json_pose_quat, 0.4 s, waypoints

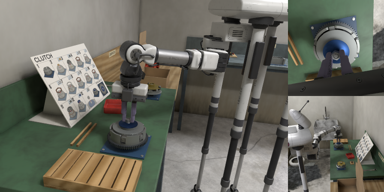R 707 472 70, 2 -1 -100, -96 27 -2, 18. Base. Camera 753 1206 424, -12 -93 -35, -99 11 6
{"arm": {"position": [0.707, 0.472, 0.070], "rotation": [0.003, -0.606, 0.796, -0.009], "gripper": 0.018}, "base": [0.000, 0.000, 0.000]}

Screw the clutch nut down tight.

{"arm": {"position": [0.707, 0.472, 0.071], "rotation": [0.005, -0.289, 0.957, -0.005], "gripper": 0.000}}
